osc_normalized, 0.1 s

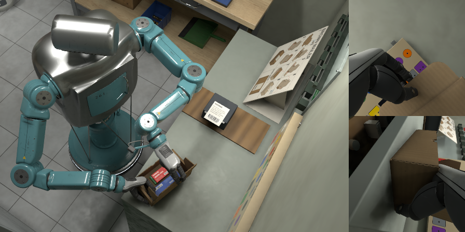R 584 -142 869, 78 3 -62, 2 100 8, 5, tips 14 33 125, 20 52 126, 4 54 125. L 633 -56 1072, 58 -2 -82, -82 2 -58, 5, tips 15 -35 124, 21 -55 126, 4 -54 125. Base. Camera 829 -365 2209, -30 36 -88, 67 74 8

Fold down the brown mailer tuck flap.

[0.000, 0.000, 0.000, 0.000, 0.000, 0.000, 1.00, 0.000, 0.000, 0.000, 0.000, 0.000, 0.000, 0.000, 0.000, 0.000, -0.003, -0.001, 0.001, -0.002, -0.010, 0.000, 1.00, 0.007, -0.044, -0.024, 0.000, 0.026, -0.015, 0.000, 0.017, -0.007, 0.000, 0.000, 0.000]
